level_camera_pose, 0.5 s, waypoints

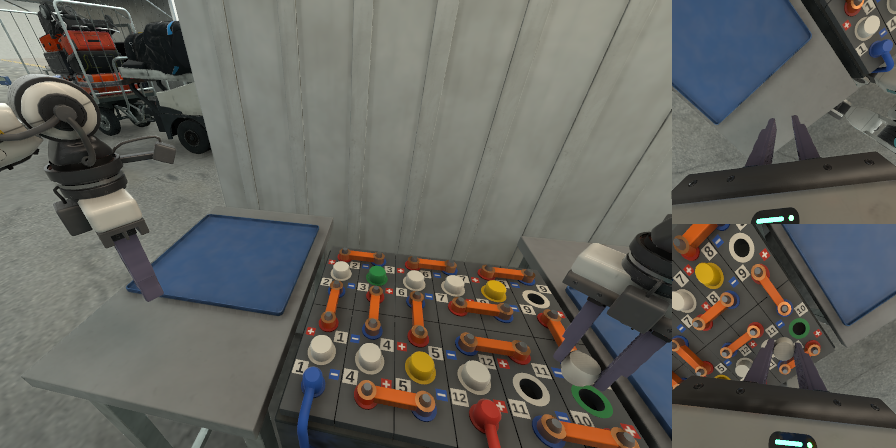R 344 369 210, 0 100 0, 57 0 -82, 37. L -296 312 306, 0 100 0, 73 0 -68, 30. Base. Camera 463, 0 54 84, 100 0 0
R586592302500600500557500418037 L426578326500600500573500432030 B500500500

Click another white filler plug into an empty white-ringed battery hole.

R576597304500600500557500418000
